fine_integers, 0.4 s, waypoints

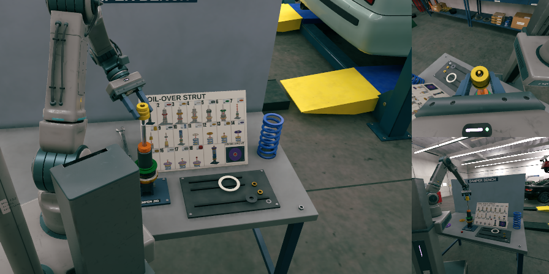R 231 -310 364, -80 -12 -58, -15 99 0, 41. Base. Camera -647 177 1053, 60 -51 -62, -61 -79 6
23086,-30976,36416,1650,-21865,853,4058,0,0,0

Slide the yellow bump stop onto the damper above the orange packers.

23107,-30978,29856,1653,-21897,867,3468,0,-1,4
